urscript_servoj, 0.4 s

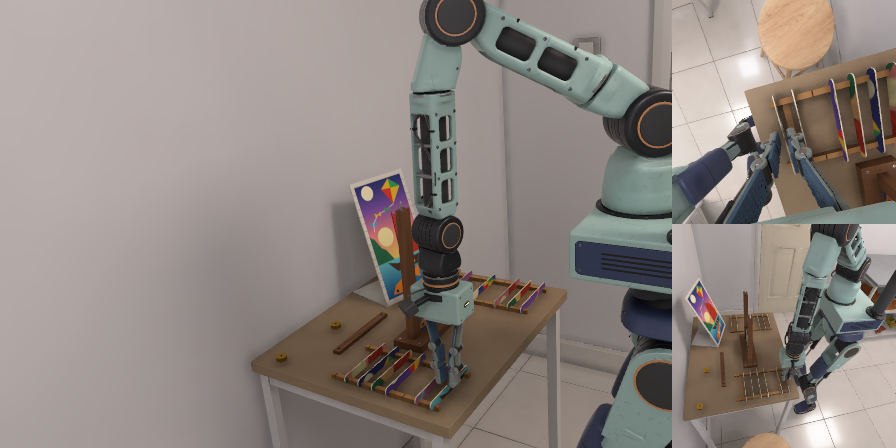R joints -37 51 2 127 -36 2 -16, 305 217 44, 0 0 -100, 100 0 0, 14. Torso joints 419. Base. Camera -227 1105 703, 61 -72 -32, -78 -61 -12
servoj([-0.6396, 0.8946, 0.0305, 2.2103, -0.6330, 0.0434, -0.2840])
rq_move(229)
set_torso([0.419])
set_base([0.000, 0.000, 0.0000])

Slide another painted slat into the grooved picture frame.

servoj([-0.6642, 0.9421, 0.0038, 2.1885, -0.6300, 0.0092, -0.2788])
set_base([0.000, 0.000, -0.0001])
